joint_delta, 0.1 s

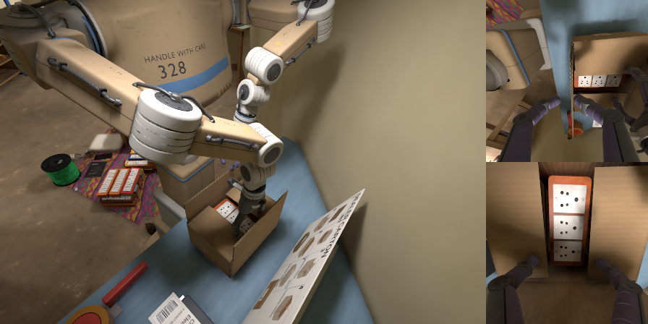R joints 81 -1 -115 68 -63 0 77, 395 -91 140, 0 0 -100, 9 100 0, 92, tips 0 -54 147, 0 55 147. L joints 97 -1 -113 109 -48 -1 14, 253 -23 245, -10 -30 -95, 99 -9 -7, 19, tips 0 18 146, 0 -18 147. Torso joints 721. Base. Camera 561 -409 741, -39 60 -70, 80 60 7

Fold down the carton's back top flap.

R497500498497503500498501t500500501i500502500 L467489494552500444540501t500500500i500500500 B500500500
